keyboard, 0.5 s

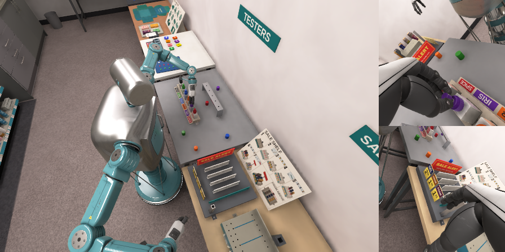R -74 927 54, 0 100 0, 54 0 84, 96, tips 15 -12 123, 24 105 124, 4 106 125. L -2 990 898, 2 100 -8, -8 8 99, 5, tips 15 -37 124, 24 -57 125, 6 -57 125. Base. Camera 1114, -2 83 56, 100 2 0

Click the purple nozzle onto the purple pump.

L> f5 k1 x5 thumb 1 -2 -1 index 0 1 -1
